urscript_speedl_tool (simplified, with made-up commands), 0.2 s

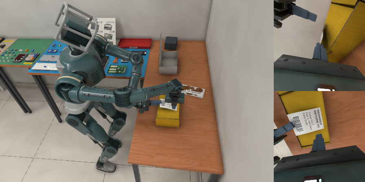R 151 969 831, 2 99 14, 99 1 -17, 0. L 70 1000 901, 99 12 9, -12 99 1, 0. Base. Camera 1099, -6 70 71, 100 8 0

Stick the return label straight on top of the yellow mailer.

right: speedl(in_tool([0.116, 0.002, 0.111, 0.01, -0.01, -0.05]), a=5)
right: rq_move(255)
left: speedl(in_tool([0.001, 0.023, 0.003, 0.00, 0.00, 0.00]), a=5)
left: rq_move(255)
set_base([0.000, 0.000, 0.00])
